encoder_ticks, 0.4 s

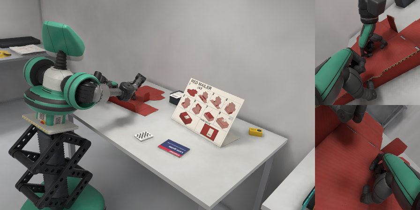R joints 86 8 -70 40 96 -69 -61, 645 6 -3, 0 -3 -100, 9 100 -3, 25, tips 13 19 106, 17 75 105, 6 44 73, -10 41 65, -21 39 59. L joints 75 37 -75 121 22 -88 76, 523 40 60, 23 -1 -97, -97 1 -23, 13, tips 16 -15 107, 20 -42 63, 6 -44 74, -10 -40 66, -21 -39 60. Torso joints 177. Base. Camera -775 -1328 858, 73 55 -42, 62 -78 6
3023,2133,1252,2500,3144,1262,1351,25,13,19,106,17,75,105,6,44,73,-10,41,65,-21,39,59,2903,2468,1196,3430,2296,1049,2915,13,16,-15,107,20,-42,63,6,-44,74,-10,-40,66,-21,-39,60,177,0,0,2048

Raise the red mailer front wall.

3012,2114,1253,2457,3147,1266,1323,28,16,17,107,16,77,107,6,44,73,-10,40,64,-21,39,59,2895,2450,1193,3346,2280,1114,2894,11,16,-17,107,20,-42,64,6,-44,74,-10,-40,66,-21,-39,60,176,0,0,2048
